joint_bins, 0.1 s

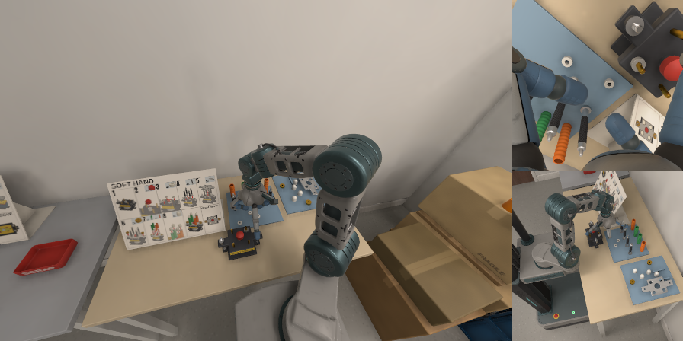R joints 34 -70 3 123 0 53 -53, 447 90 139, 2 1 -100, 1 100 1, 32, tips 0 -25 127, 124 0 138, 0 25 127, -124 0 139. Torso joints 588. Base. Camera 22 148 747, 74 -13 -67, -17 -99 0

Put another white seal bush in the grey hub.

131 133 138 127 128 118 110 50 128 128 128 128 128 128 128 128 128 128 128 128 128 128 128 128
